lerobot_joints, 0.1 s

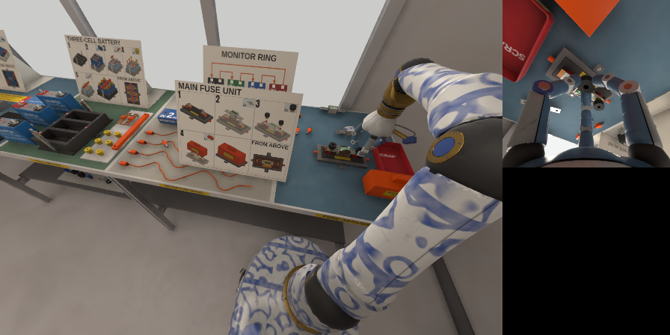R joints 33 20 24 85 -9 76 -111, 508 -128 97, 0 -1 -100, -21 98 -1, 21, tips 0 -18 147, 16 10 146, -17 10 146. Torso joints 374. Base. Camera 13 166 541, 60 13 -79, 21 -98 0
{"j1.pos": 33.5, "j2.pos": 20.1, "j3.pos": 23.7, "j4.pos": 85.2, "j5.pos": -8.7, "j6.pos": 76.5, "j7.pos": -110.9, "grip.pos": 15, "thumb_x.pos": 0.0, "thumb_y.pos": -18.0, "thumb_z.pos": 146.6, "index_x.pos": 16.0, "index_y.pos": 9.7, "index_z.pos": 145.6, "middle_x.pos": -16.8, "middle_y.pos": 9.6, "middle_z.pos": 146.0, "t1.pos": 374.3, "forward.pos": 0.0, "left.pos": 0.0, "turn_left.pos": 0.0}

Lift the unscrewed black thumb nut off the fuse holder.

{"j1.pos": 31.2, "j2.pos": 15.6, "j3.pos": 19.8, "j4.pos": 90.9, "j5.pos": -5.8, "j6.pos": 74.7, "j7.pos": -87.5, "grip.pos": 5, "thumb_x.pos": 0.0, "thumb_y.pos": -7.2, "thumb_z.pos": 141.8, "index_x.pos": 4.1, "index_y.pos": 3.4, "index_z.pos": 139.6, "middle_x.pos": -3.6, "middle_y.pos": 0.9, "middle_z.pos": 139.0, "t1.pos": 374.3, "forward.pos": 0.2, "left.pos": 0.1, "turn_left.pos": 0.0}
